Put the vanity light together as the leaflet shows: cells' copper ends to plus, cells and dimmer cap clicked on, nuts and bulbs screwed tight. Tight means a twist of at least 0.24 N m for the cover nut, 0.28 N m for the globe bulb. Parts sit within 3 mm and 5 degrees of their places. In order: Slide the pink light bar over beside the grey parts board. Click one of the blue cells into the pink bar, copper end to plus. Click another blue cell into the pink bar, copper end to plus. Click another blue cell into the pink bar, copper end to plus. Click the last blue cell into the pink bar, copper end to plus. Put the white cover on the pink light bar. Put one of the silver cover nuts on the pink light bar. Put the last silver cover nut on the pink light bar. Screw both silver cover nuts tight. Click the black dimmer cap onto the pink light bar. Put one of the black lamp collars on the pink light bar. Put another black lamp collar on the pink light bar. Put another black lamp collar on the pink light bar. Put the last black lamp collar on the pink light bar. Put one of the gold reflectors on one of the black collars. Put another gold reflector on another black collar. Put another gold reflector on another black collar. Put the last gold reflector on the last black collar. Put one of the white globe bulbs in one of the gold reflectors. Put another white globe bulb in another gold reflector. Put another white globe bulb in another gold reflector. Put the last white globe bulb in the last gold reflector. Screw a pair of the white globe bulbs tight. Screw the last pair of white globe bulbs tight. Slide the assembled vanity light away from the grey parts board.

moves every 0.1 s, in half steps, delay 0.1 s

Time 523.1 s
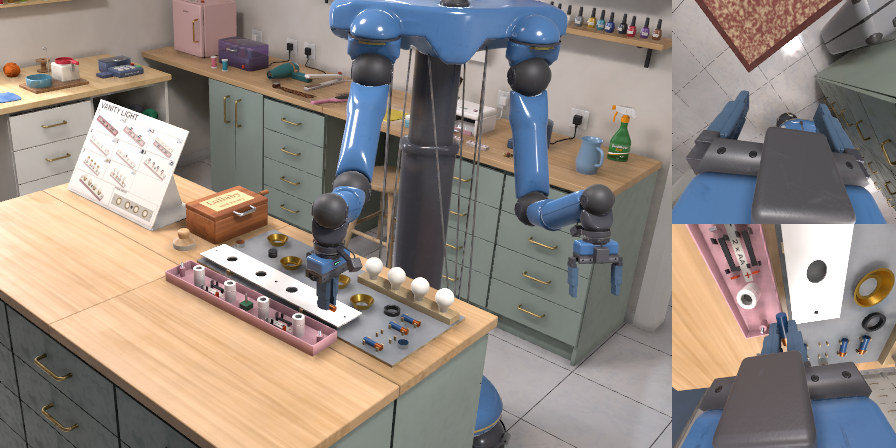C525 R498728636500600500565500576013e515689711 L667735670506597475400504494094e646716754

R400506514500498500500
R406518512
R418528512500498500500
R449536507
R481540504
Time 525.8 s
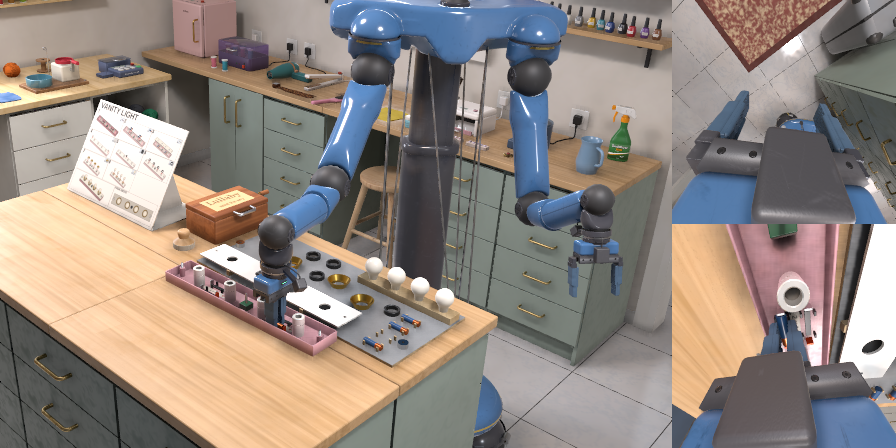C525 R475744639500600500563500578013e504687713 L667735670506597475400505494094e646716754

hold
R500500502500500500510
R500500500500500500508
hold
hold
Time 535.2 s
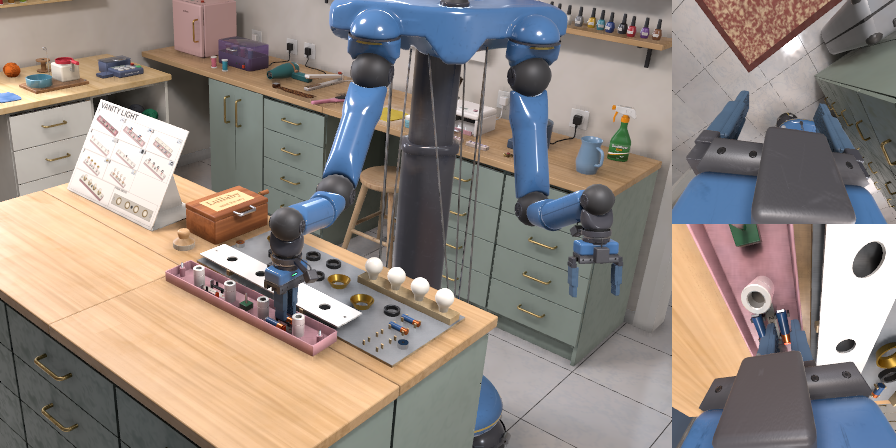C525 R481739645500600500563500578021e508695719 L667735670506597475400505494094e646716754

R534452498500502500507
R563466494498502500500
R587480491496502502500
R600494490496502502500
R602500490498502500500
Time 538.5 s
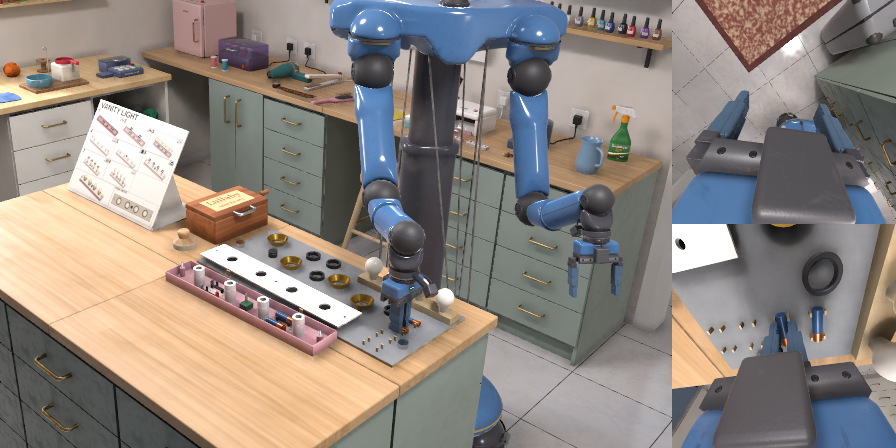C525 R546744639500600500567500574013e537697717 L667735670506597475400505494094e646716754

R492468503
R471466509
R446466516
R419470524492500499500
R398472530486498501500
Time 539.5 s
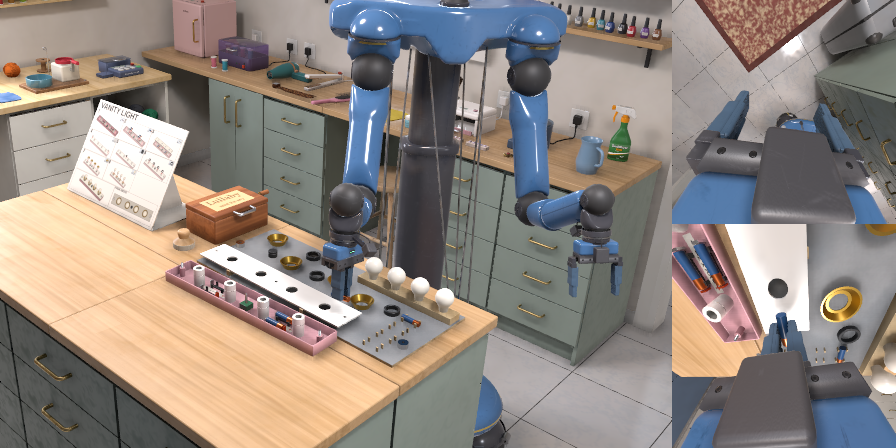C525 R506730651497599483566514574013e520708731 L667735670506597475400504494094e646716754

R380488536497498508500
R377490538499500508500
R377490538501500506500
R379492538504498504500
R379496538508498503500
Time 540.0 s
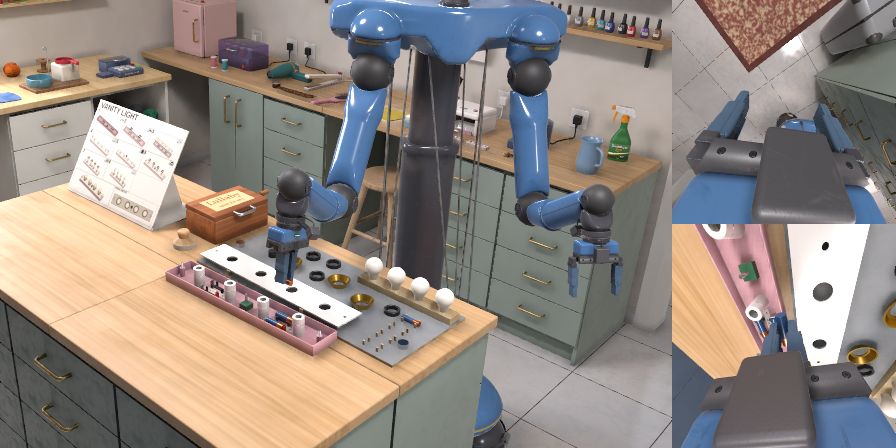C525 R472727661492598482564519574013e507707735 L667735670506597475400504494094e646716754

R379498538510500501500
R384502536512500497500
R392508535515498493500
R404514530517498492500
R433524521515500492500
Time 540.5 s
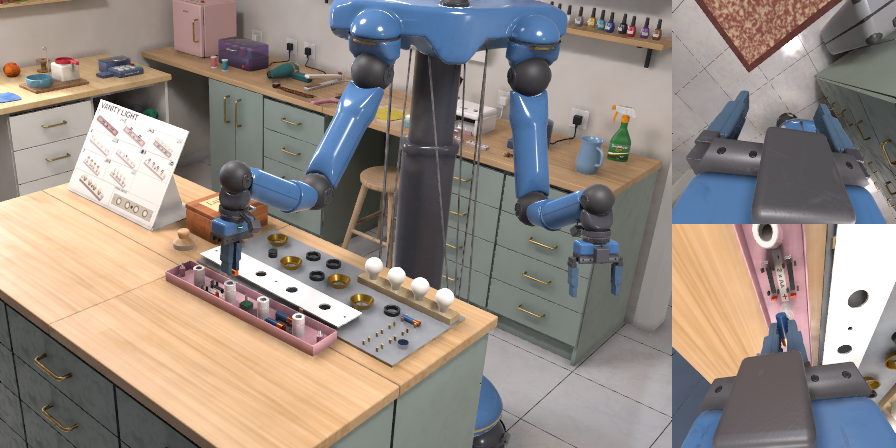C525 R440728671496600493563508577013e489697732 L667735670506597475400505494094e646716754

R463530512511500493500
R485536507
R498538502
R502532500500500500500
R500516500
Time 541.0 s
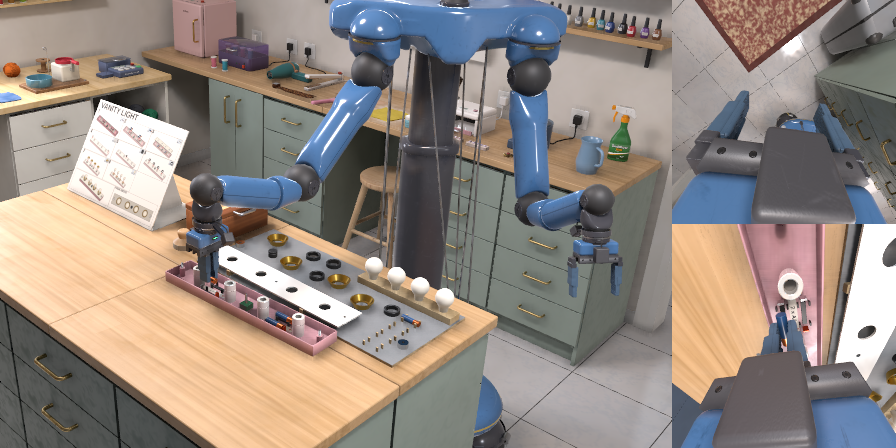C525 R433738674500600500563500577013e486694731 L667735670506597475400505494094e646716754

R500508500
R500504500
hold
hold
hold
R500506500
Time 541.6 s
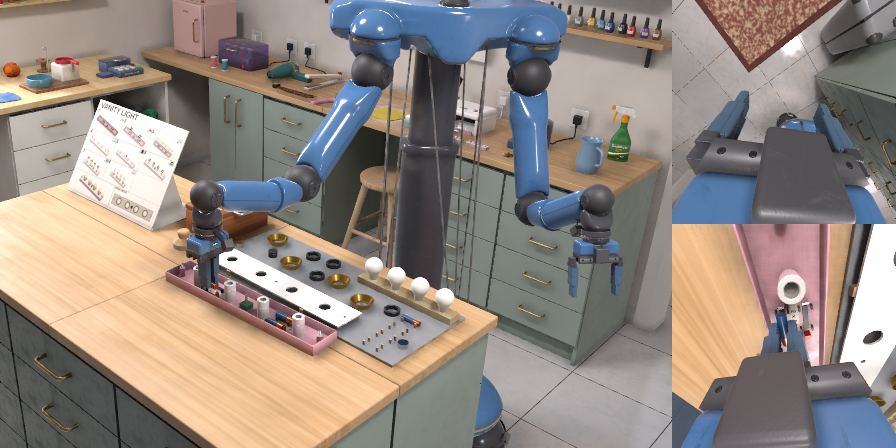C525 R433739673500600500563500577013e486694731 L667735670506597475400505494094e646716754

R500514500
R500516500
R500516500
R502516500
R502516500
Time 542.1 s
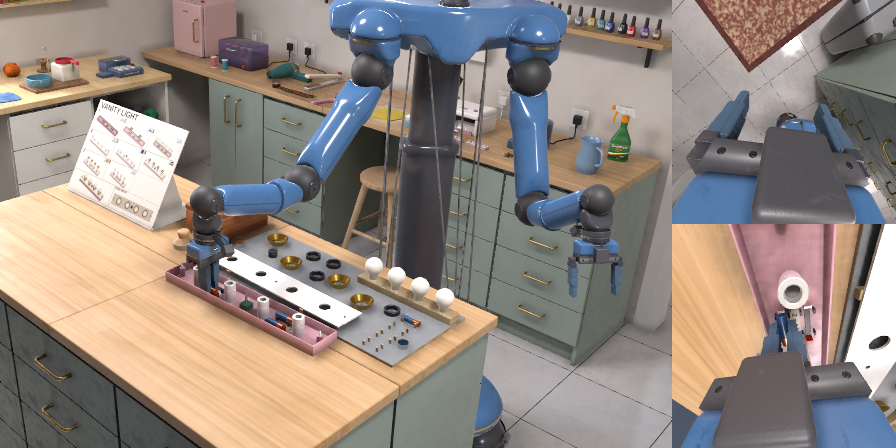C525 R433744673500600500563500577013e486695732 L667735670506597475400505494094e646716754

R500518500
R500518502
R500520502
R500518500
R500510500
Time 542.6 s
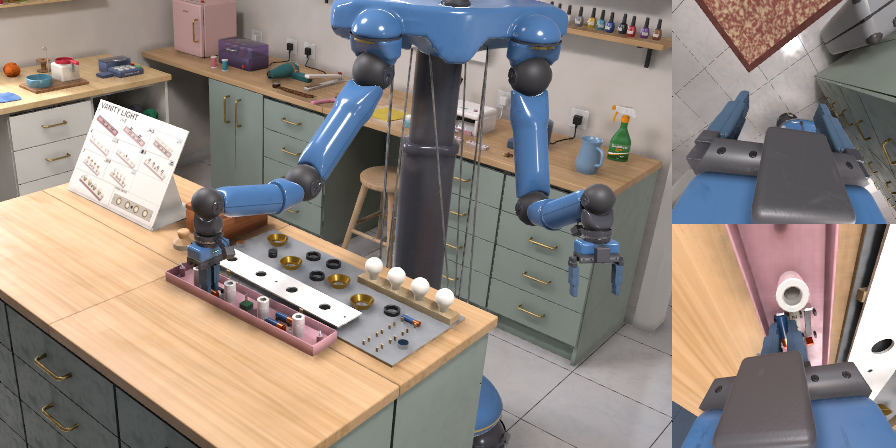C525 R433744673499600499563501577013e486695732 L667735671506596474400504494094e646716754

R500502500
R500500500
hold
hold
R500500500500500500510
R500500500500500500508
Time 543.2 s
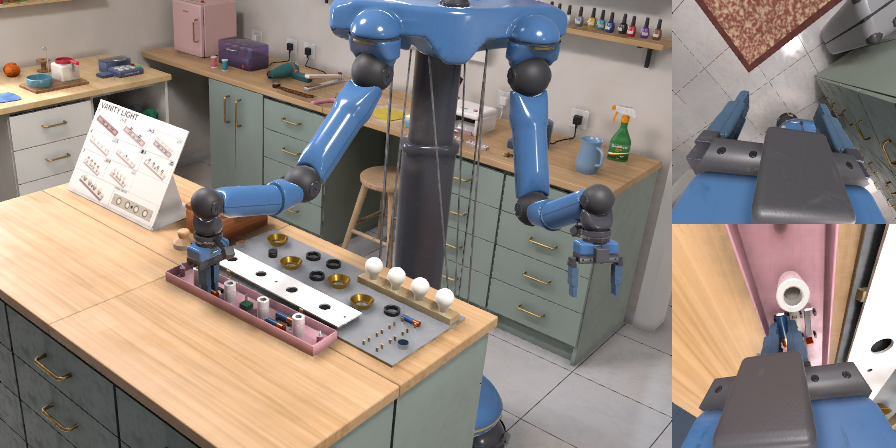C525 R433744673500600500563500577013e487695732 L667735671506597475400505494094e646716754

hold
hold
hold
hold
hold
hold
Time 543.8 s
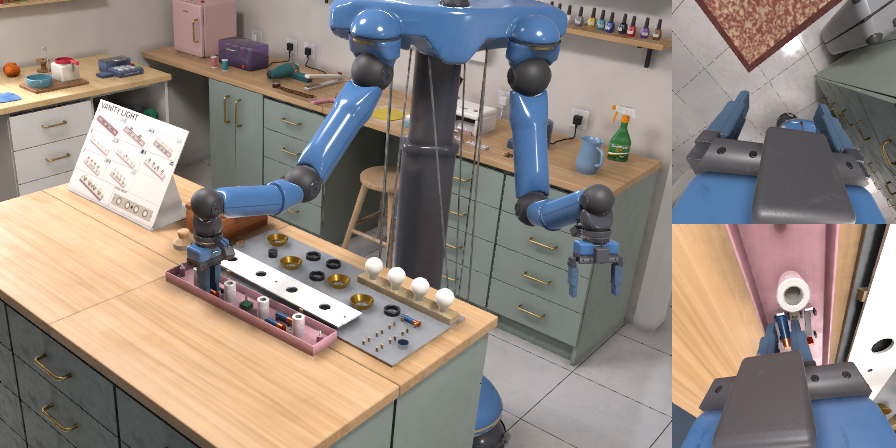C525 R433744673500600500563500577021e487695732 L667735670506597475400505494094e646716754

R500496500
R500490500e500490500 L500502500e500494504
R500482500e500480500 Le497484510
R500474500e500472500 Le497476512
R502468502e500468500 Le497474514
R502466502e500466500 Le497472514
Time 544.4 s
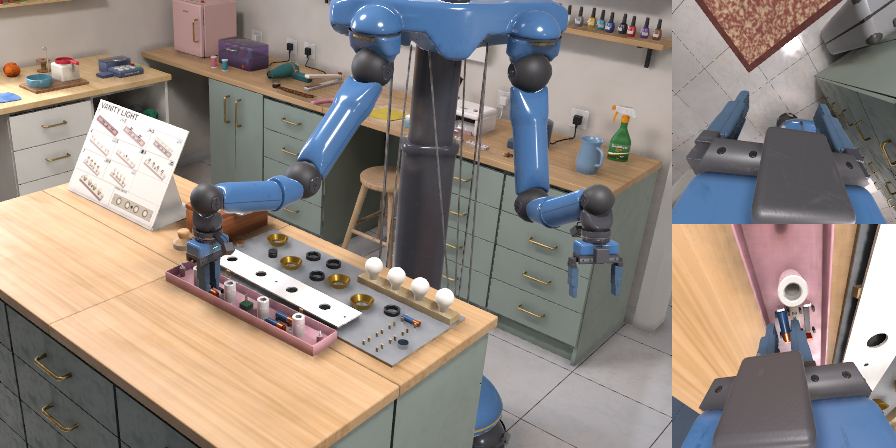C525 R433740673500600500563500577021e487690732 L667735670506597475400505494094e646711756

R500468500e500466500 Le497472514
R500470500e500468500 Le497474512
R500476500e500476500 L500498500e497478508
R500484500e500484500 Le499486506
hold
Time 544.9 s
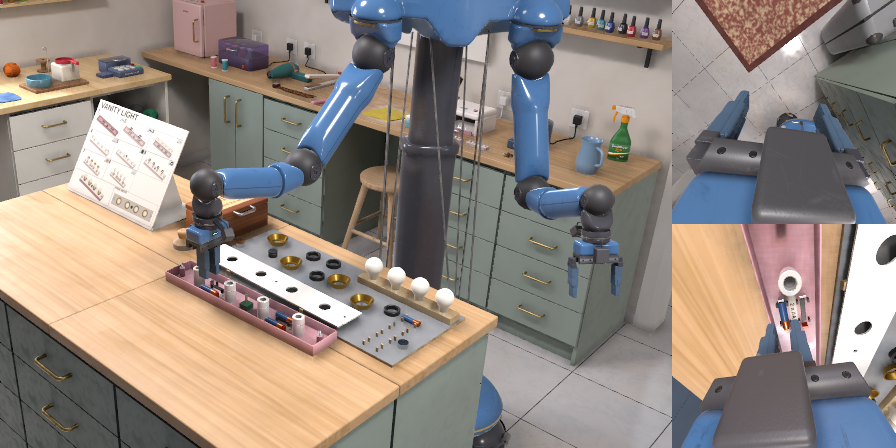C525 R433732673500600500563500577021e487682732 L667735670506597475400504494094e645705758

hold
hold
hold
R521496496500500500507
R543494492
R572496485
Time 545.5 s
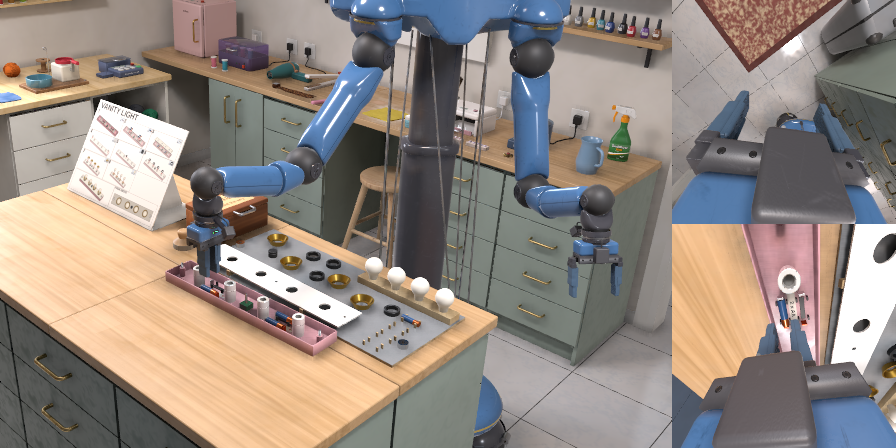C525 R436731673500600500563500577021e489684732 L667735670506597475400505494094e645705759

R595498480500502500500
R615500476
R625502473
R627506473500502498500
R627506473
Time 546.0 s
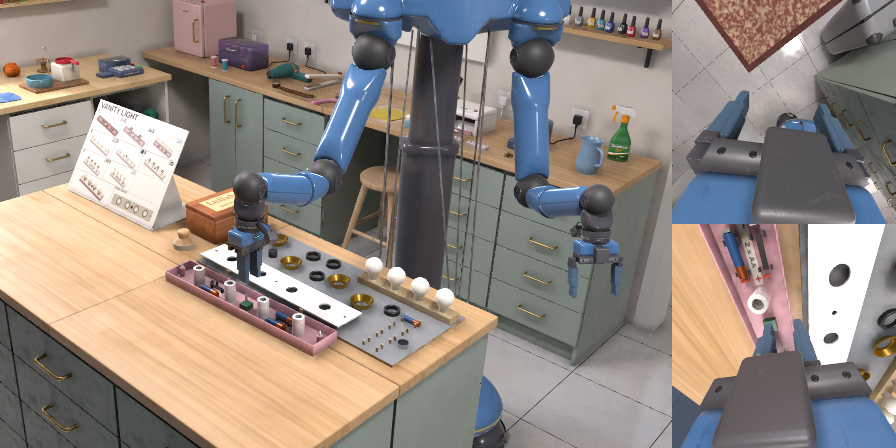C525 R465731666500600500564500577028e505693734 L667735670506597475400505494094e645705759

R627506473500502500500
R627506473500502500500
R627508473
R627508473
R628508471500502498500
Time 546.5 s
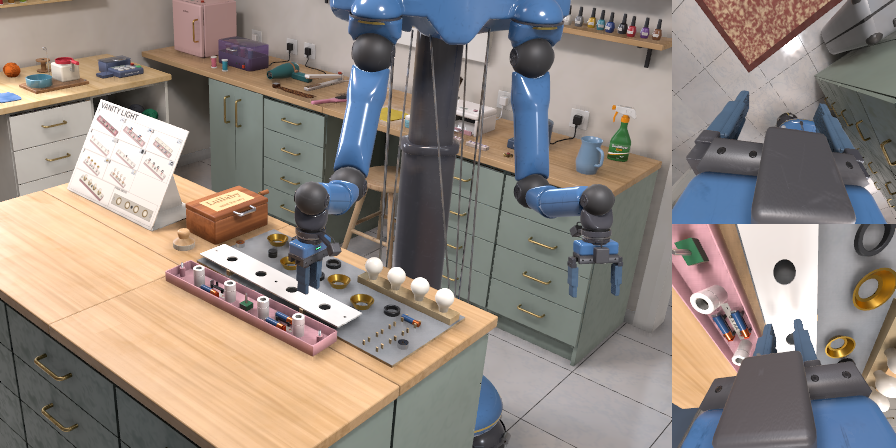C525 R500733659500600500565500576028e520696733 L667735670506597475400505494094e645705759

R626508471
R625508473500502500500
R625510473
R619512476
R605510479498502498500
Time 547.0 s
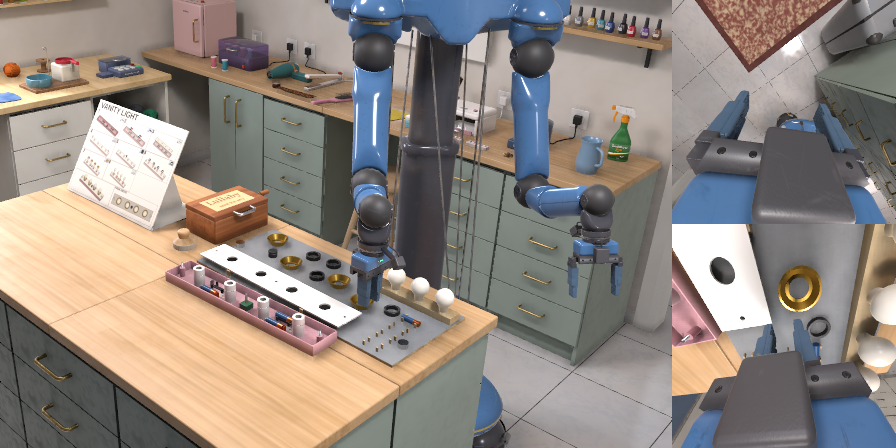C525 R536736651499600501567500575028e534693728 L667735670506597475400505494094e645705759

R582508482
R558506488
R533504491
R517504496
R508502497
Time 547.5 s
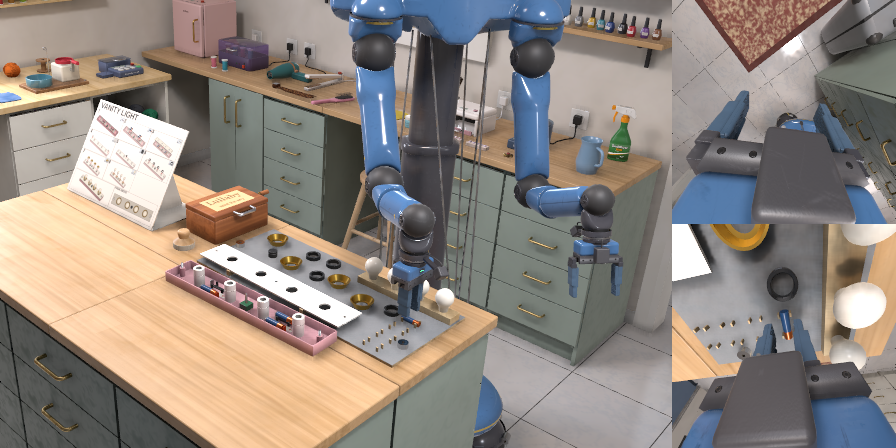C525 R553738647500600500567500574028e540691725 L667735670506597475400505494094e645705759

R504502498500500500500
hold
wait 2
R500500502
hold
hold
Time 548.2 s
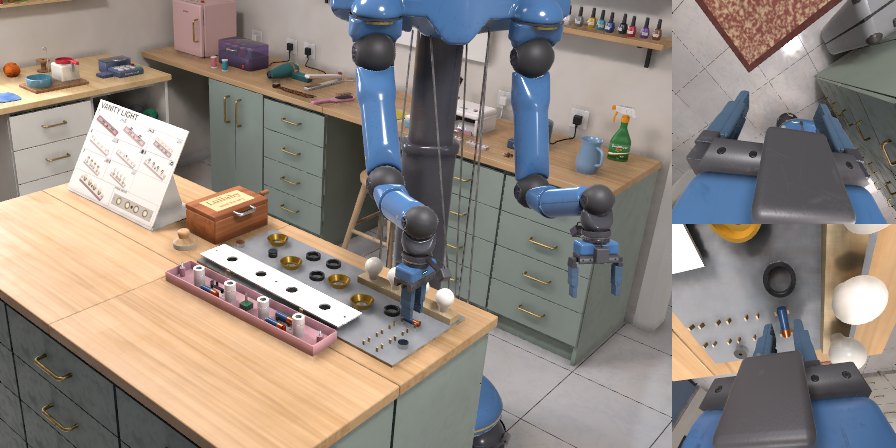C525 R554739647500600500567500574028e540690725 L667735670506597475400505494094e645705759

hold
R500512500
R500524500
R500524502
R500518500500502500472
hold
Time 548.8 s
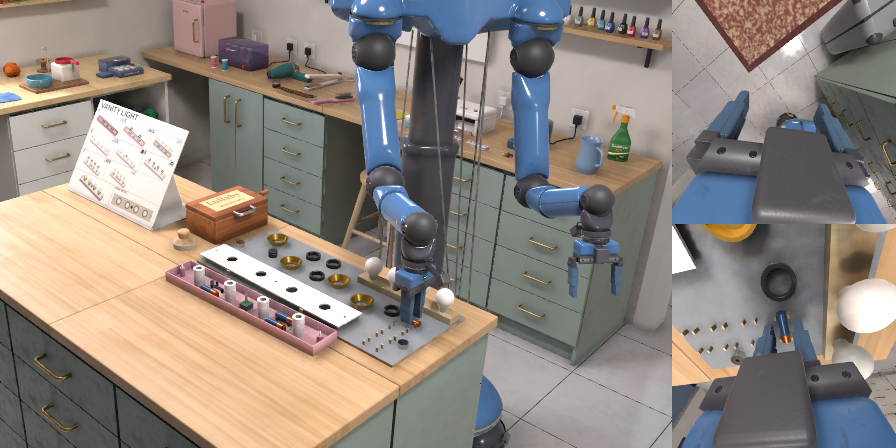C525 R554743647500600500567500574028e540691726 L667735670506597475400505494094e645705759

R500502500
hold
hold
hold
R500496500
R498484502
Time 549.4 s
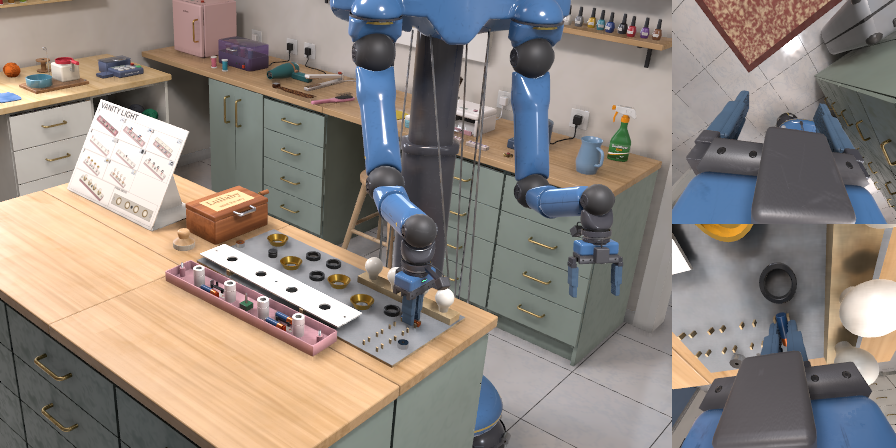C525 R554744647500600500568500573013e540691726 L667735670506597475400504494094e645705759

R494470503
R473466509
R448468515500498500500
R421472522 L500498502
R401476528
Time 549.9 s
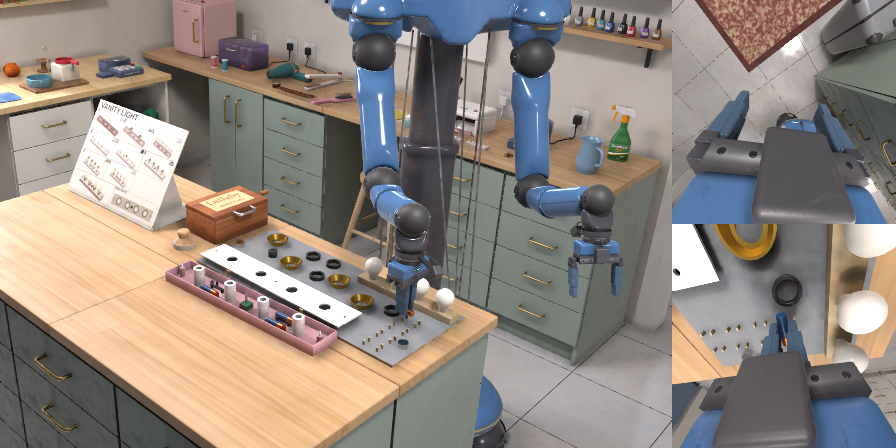C525 R546736649500600500567500574013e535693728 L667735670506597475400504494094e645705759

R388480533
R384482534500498500500
R382484534496498502500
R382486532494498503500 L500500500
R382488534494498503500
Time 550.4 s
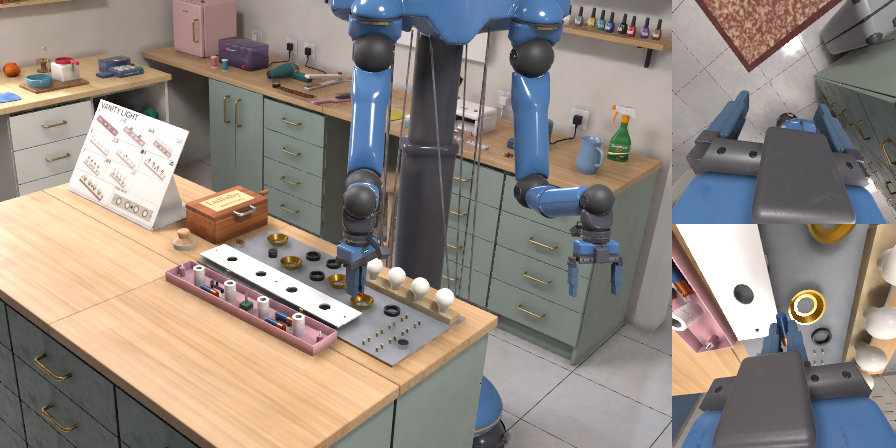C525 R514731658500600497566502575013e523698736 L667735670506597475400504494094e645705759

R382490534494498503500
R380492534498498504500
R380494534
R380496534502498502500
R382496534504498500500
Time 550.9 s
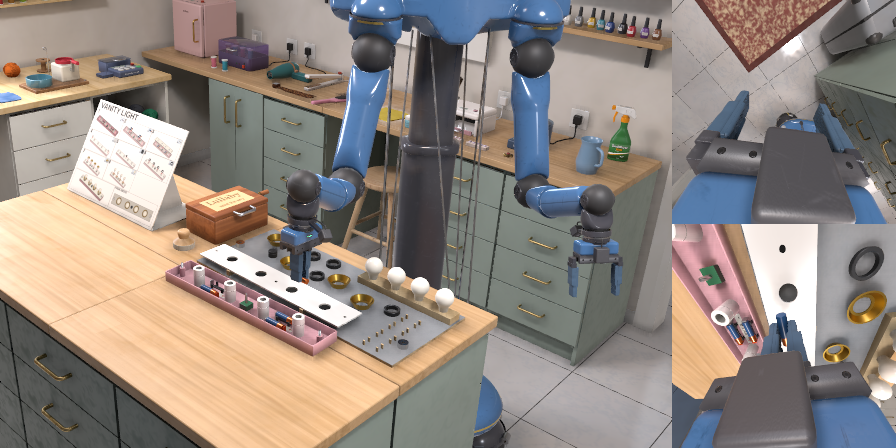C525 R481729668498600494565505576013e511698740 L667735670506597475400504494094e645705759

R382498534508498499500
R384502532510498497500
R388506533
R396510529
R417516524
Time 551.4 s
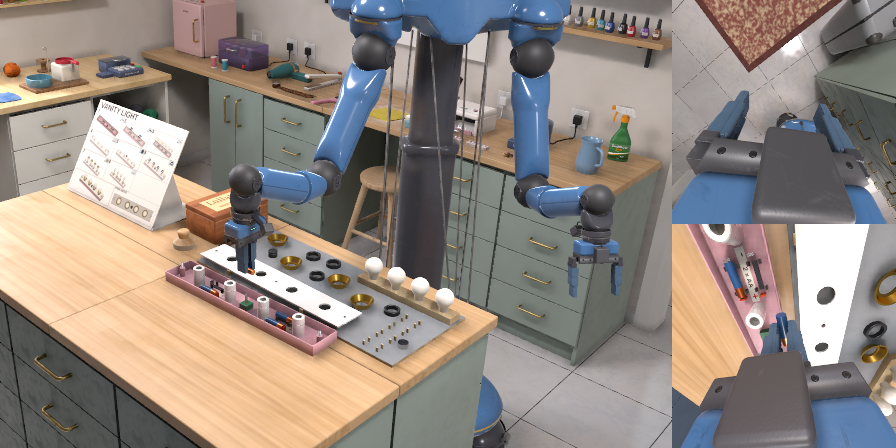C525 R449730677500600500564500577013e496691737 L667735670506597475400504494094e645705759

R442522518
R469528509
R490532501
R500526500
R502516500
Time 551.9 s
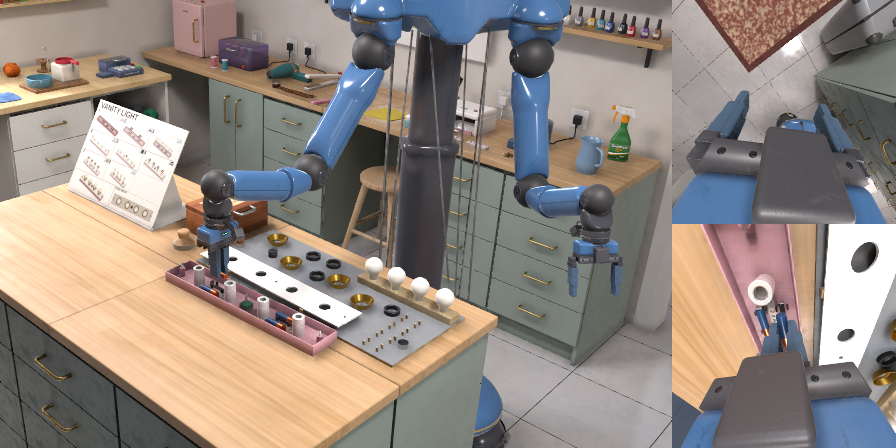C525 R438737680500600500564500577013e492690738 L667735670506597475400505494094e645705759

R502508500
R500504500
hold
hold
hold
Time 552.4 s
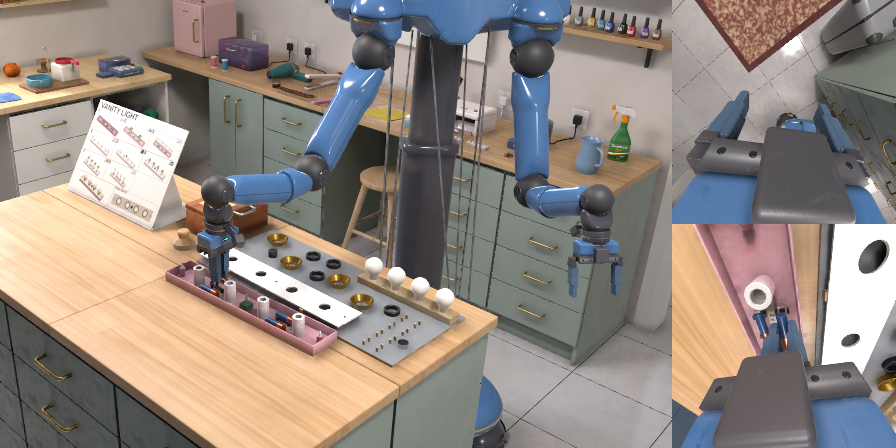C525 R438739680500600500564500577013e492690738 L667735670506597475400505494094e645705759

R500506502
R500514502500498500500
R500516502
R500516500
R500518500
R500518500
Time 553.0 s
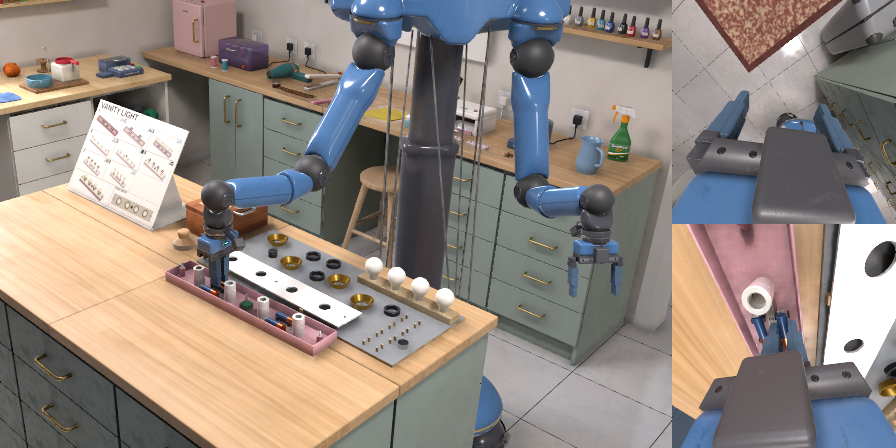C525 R438743680500600500563500578013e492690739 L667735670506597475400505494094e645705759

R500516500
R500520500
hold
hold
R500512500
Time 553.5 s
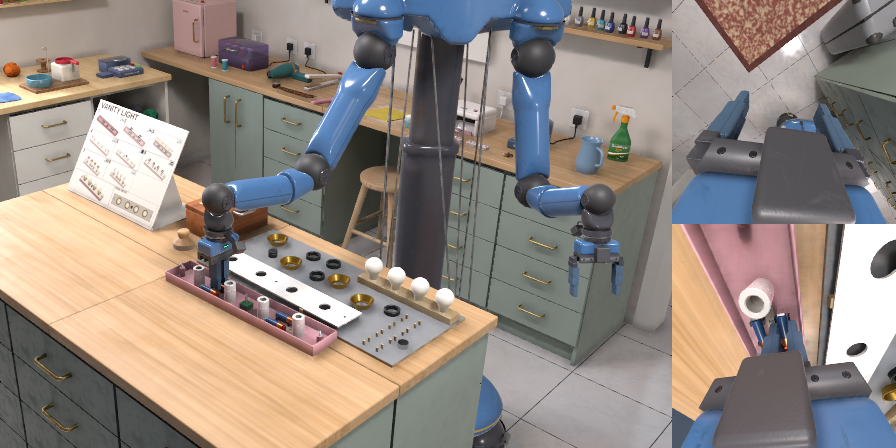C525 R438744680499600499563501578013e492690738 L667735671506596474400504494094e645705759

R500502502
R500500502
hold
R500500500
hold
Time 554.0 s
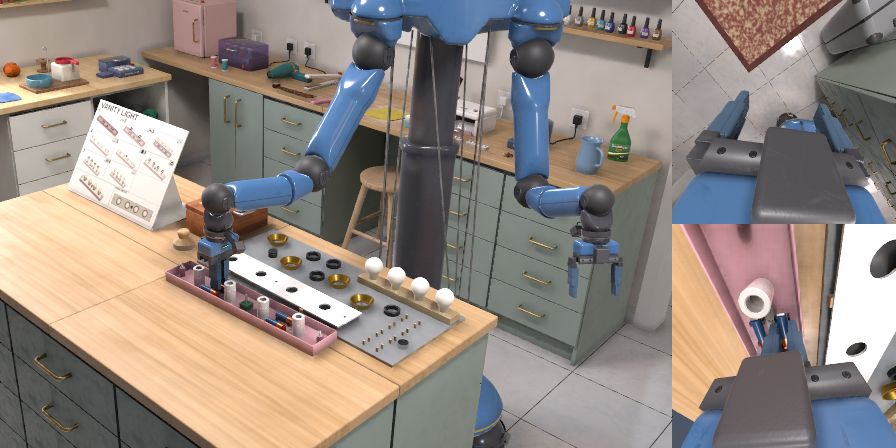C525 R438744680500600500563500578013e492690739 L667735670506597475400504494094e645705759

R500500500500500500510
R500500500500500500508
hold
hold
R500496500
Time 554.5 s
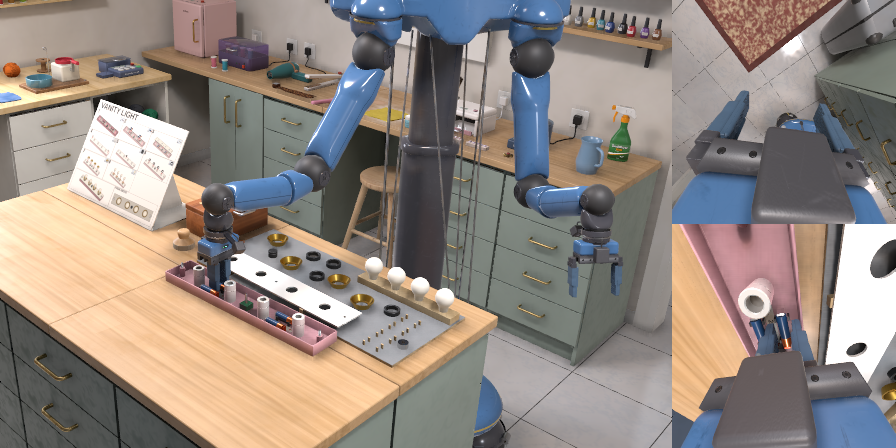C525 R438744680500600500563500578021e492690739 L667735670506597475400505494094e645705759

R500478500
R502456500
R512444501
R528444503500502500540
R556458506500504500540
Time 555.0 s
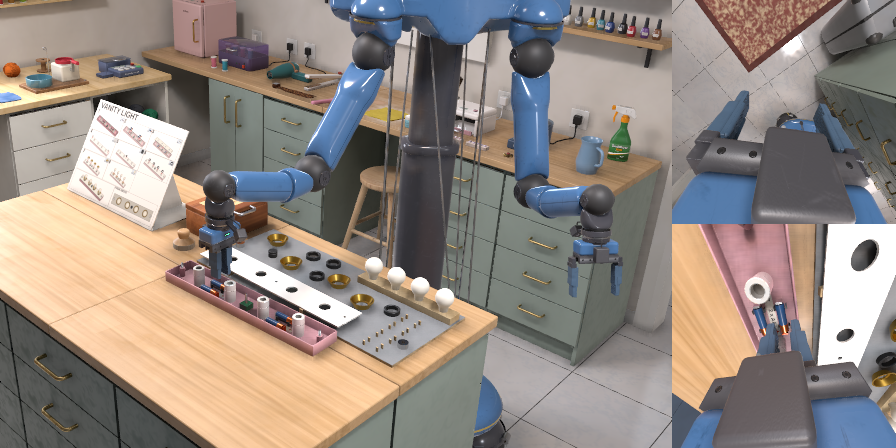C525 R441733680500600500564501577021e494691739 L667735670506597475400505494094e645705759

R580478506498504502540
R592496508496504504540
R594508506494504503540
R590518505496504502538
R582526507500504498500
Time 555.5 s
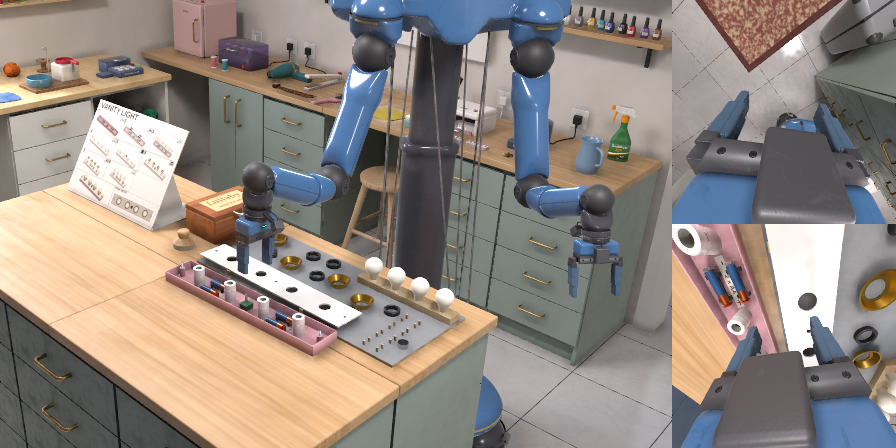C525 R465732682496600496566505575085e509700747 L667735670506597475400505494094e645705759

R556526506502502496500
R528522503505500494500
R510516501504500496500
R502508500504500496500
R500502500
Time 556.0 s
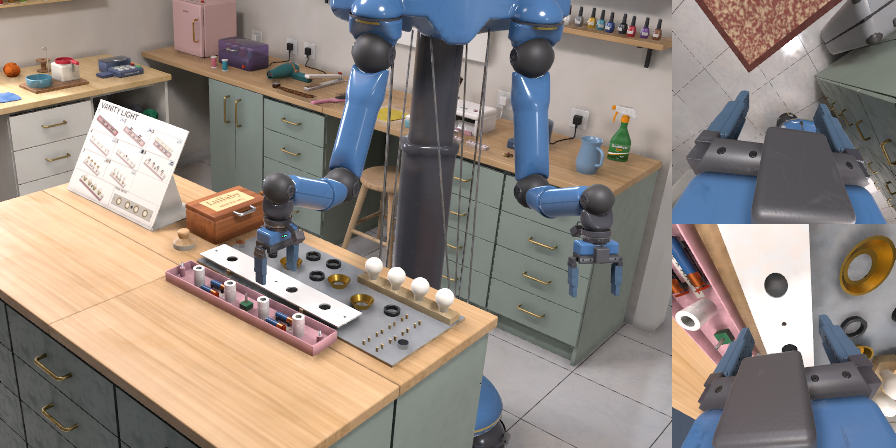C525 R473737683500600499567501574094e512702749 L667735670506597475400505494094e645705759

hold
R500500500
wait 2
R500510502
R500520502
R500522502
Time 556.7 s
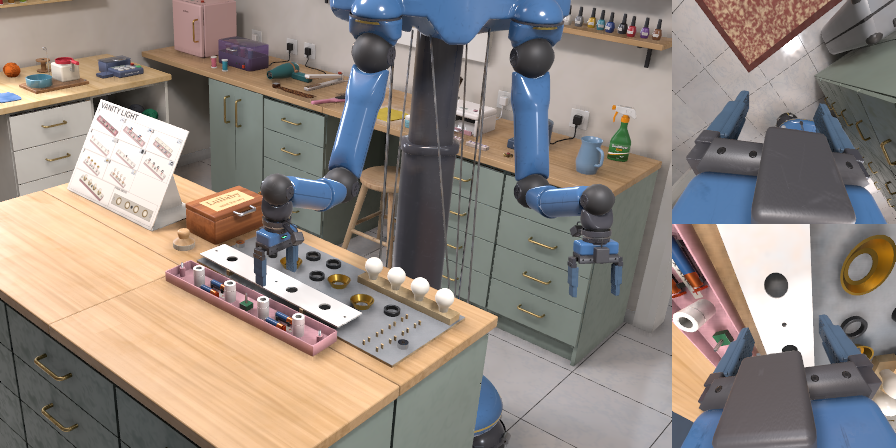C525 R473739683500600500567500574094e512702749 L667735670506597475400505494094e645705759

R500516500
hold
hold
R500500500500502500476
hold
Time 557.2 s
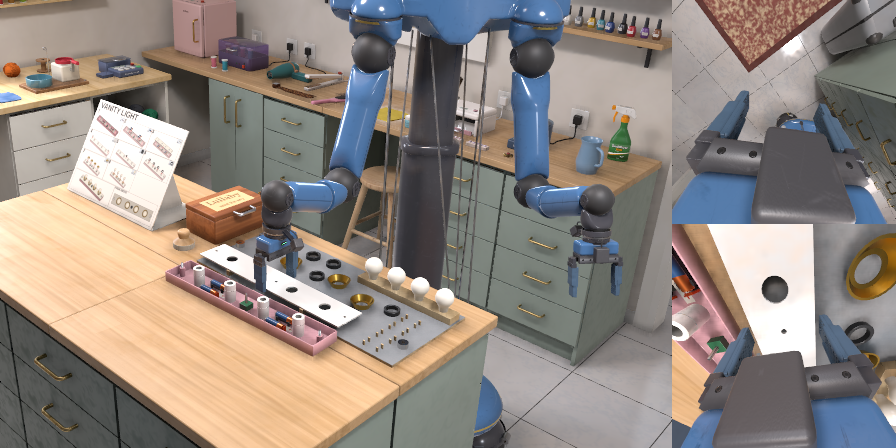C525 R473742683500600500567500574094e512702750 L667735670506597475400505494094e645705759

hold
hold
hold
hold
hold
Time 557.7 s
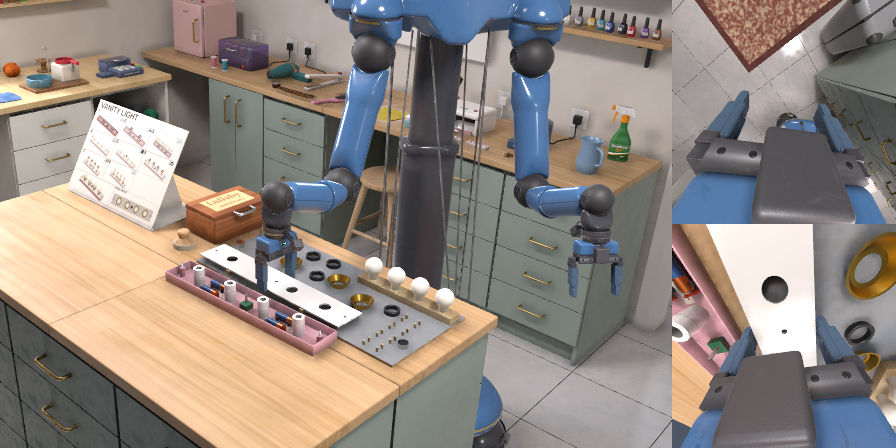C525 R473742683500600500568500573085e512702750 L667735670506597475400505494094e645705759

hold
R500496500
R498476498498498502500
R493456491496498504500
R477452467498498502500
R462456442500496500500
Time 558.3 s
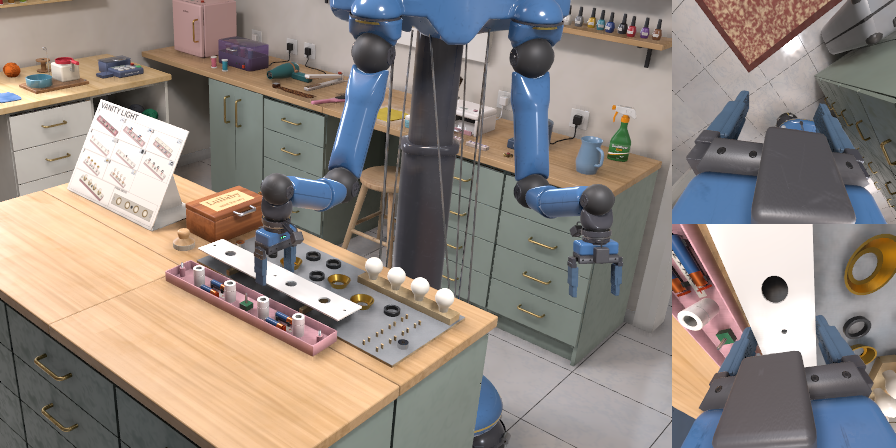C525 R471735679499600498567502574085e510700746 L667735671506597475400504494094e645705759

R449472426502496498500
R446488422504496498500
R454498435502496498500
R467502452500496500500
R481504472
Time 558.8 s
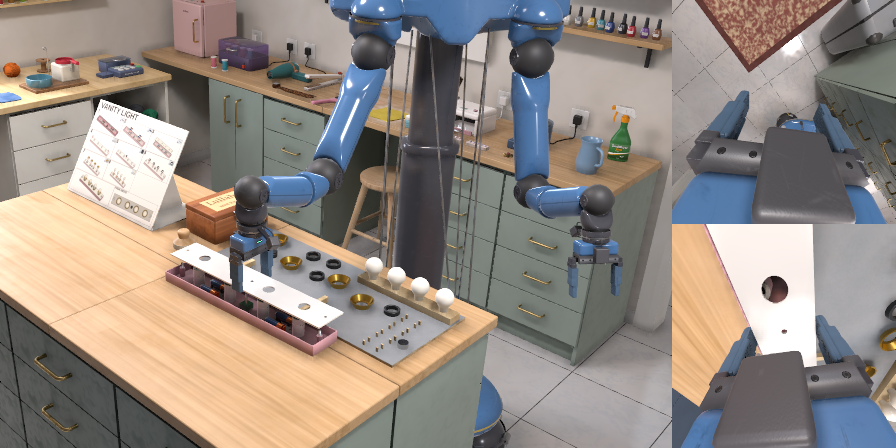C525 R458732661501600501564499577085e499687728 L667735670506597475400505494094e645705759

R491504487498498502500
R496504496
R498502498
hold
hold
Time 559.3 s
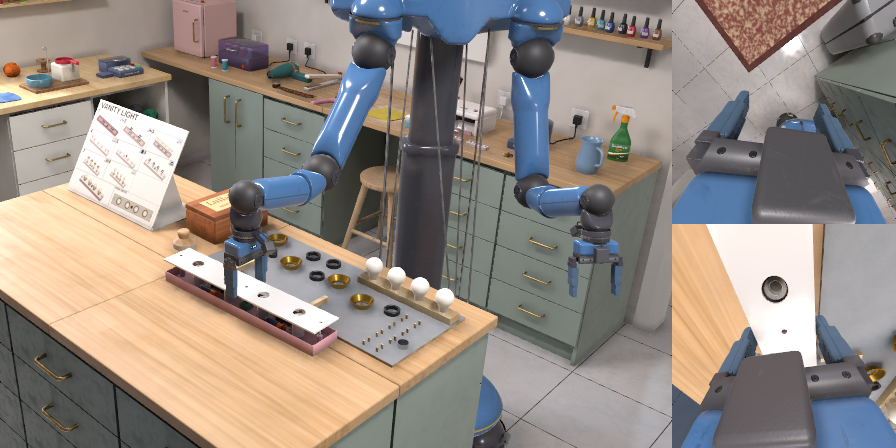C525 R457733659500600500563500577085e498685727 L667735670506597475400505494094e645705759

hold
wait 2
R500500500
R500504500500502500500
R500506500
R500506500
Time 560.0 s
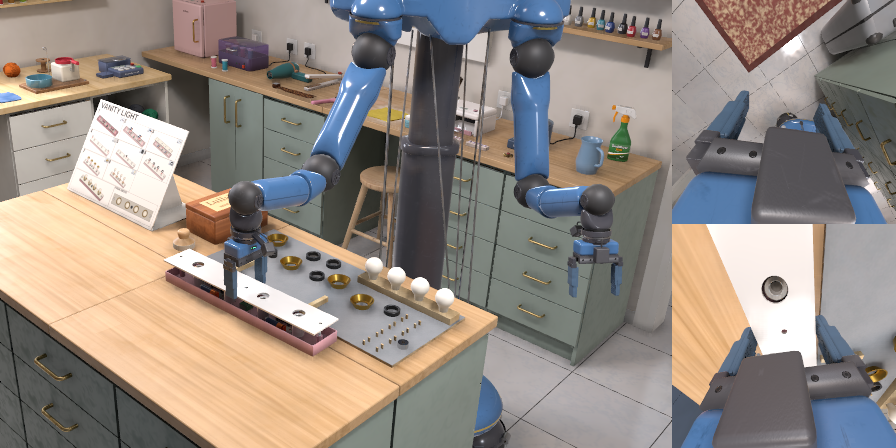C525 R457734659500600500564500577085e498685727 L667735670506597475400505494094e645705759

R502506502
R502508502
R500508500
R500508500
R500508500
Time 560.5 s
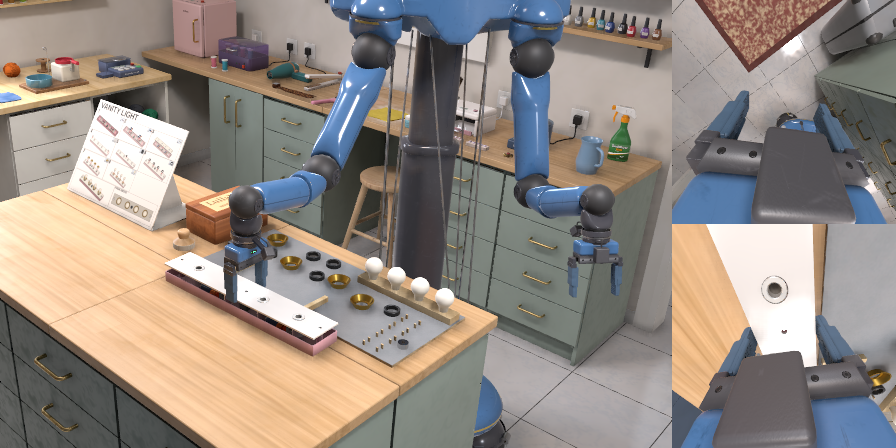C525 R457736659500600500564500577085e498685727 L667735670506597475400505494094e645705759

R500508502
R500508500
R500508500
R500508500
R500508502
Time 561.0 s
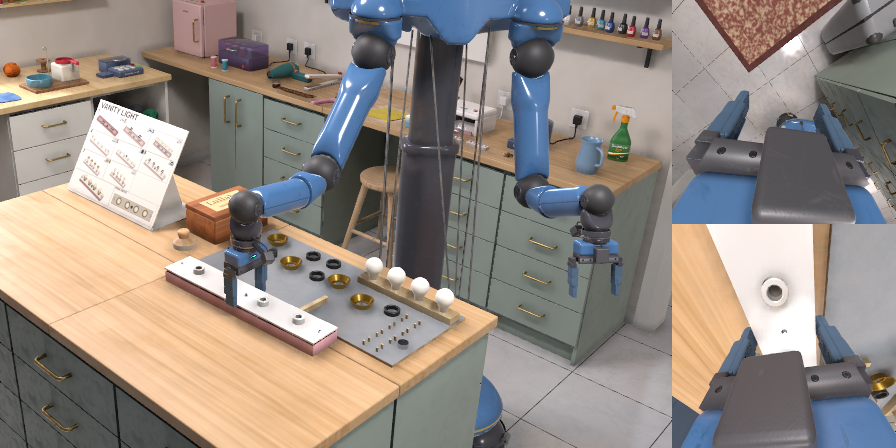C525 R457739659500600500564500577085e498685727 L667735670506597475400505494094e645705759

R502506502
hold
hold
R502502502500502500500
R505502507500504500500
R509502511500506500500
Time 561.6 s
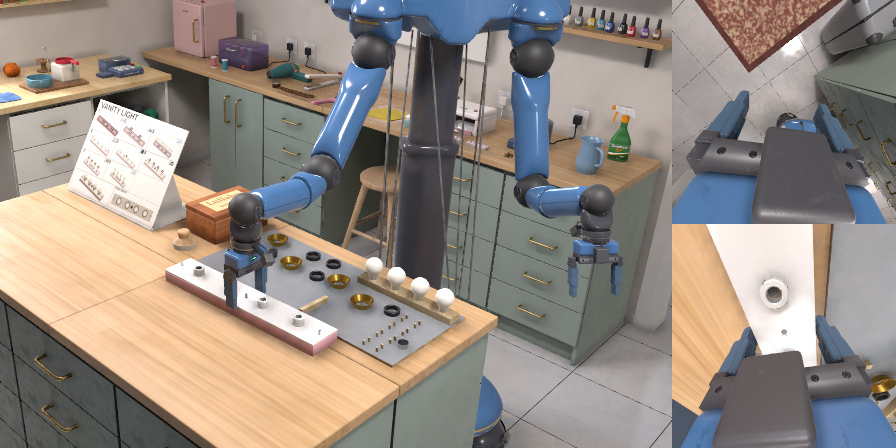C525 R457740659500600500564500577085e499686728 L667735670506597475400505494094e645705759

R513502513500508500500
R512502515500510500500
R514500518502510498500
R512500515
R511500513
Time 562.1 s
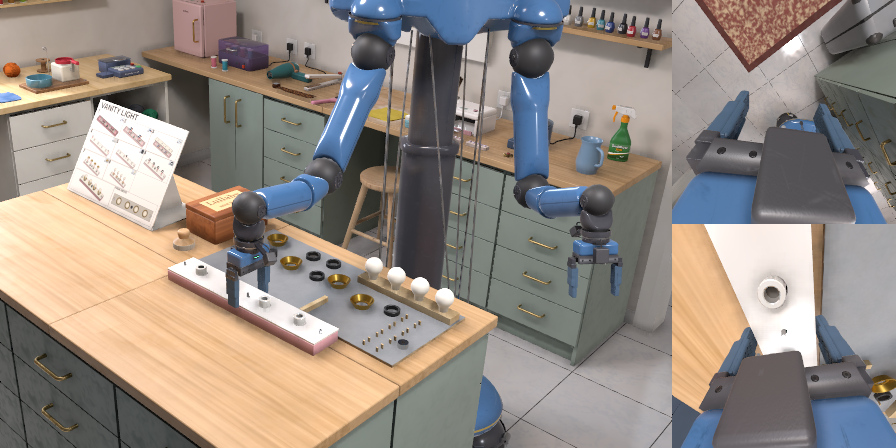C525 R458740661499600499566502575085e500689730 L667735670506597475400505494094e645705759

hold
hold
hold
hold
hold
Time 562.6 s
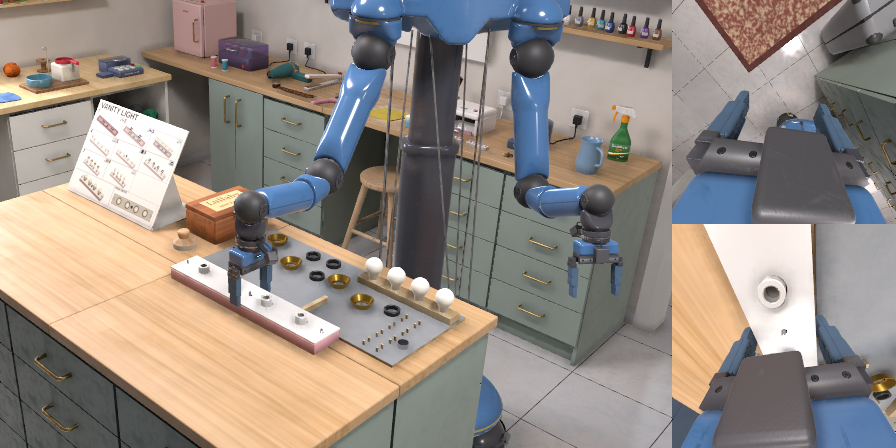C525 R459740662499600499567501574085e501689731 L667735670506597475400505494094e645705759

R505500507502504498500
R507502509502506498500
R507502509502508498500
R507502509
hold
hold
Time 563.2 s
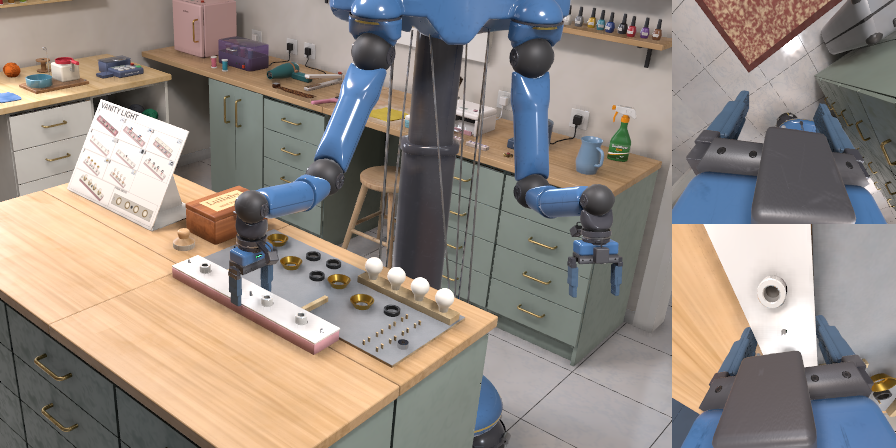C525 R460740662499600499568501573085e501689731 L667735670506597475400505494094e645705759

hold
R504502504502504498500
hold
hold
R500498500500500500500
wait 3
R502498502500500500510
hold
hold
